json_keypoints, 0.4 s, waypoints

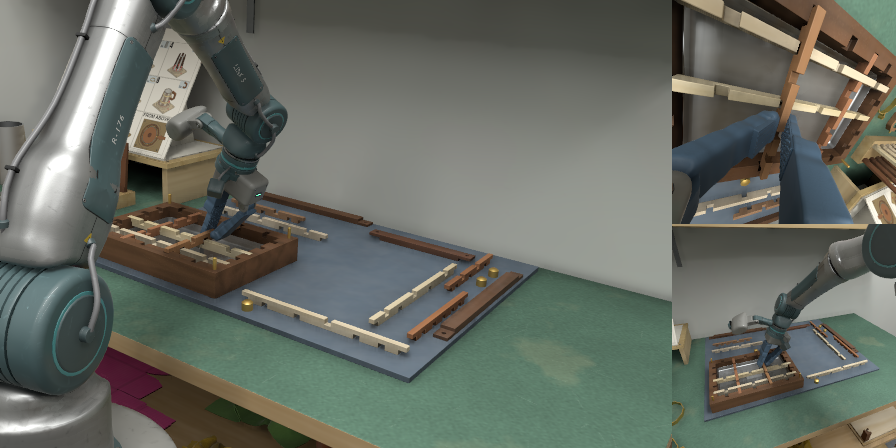R 566 246 64, 4 42 -91, -3 91 42, 8. Base. Camera -363 -600 506, 80 51 -32, 55 -83 6
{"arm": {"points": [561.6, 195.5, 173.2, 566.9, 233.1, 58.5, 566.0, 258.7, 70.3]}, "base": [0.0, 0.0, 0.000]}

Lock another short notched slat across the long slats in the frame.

{"arm": {"points": [562.0, 194.2, 167.2, 565.0, 235.8, 54.2, 564.6, 253.9, 62.6]}, "base": [0.1, 0.0, 0.000]}
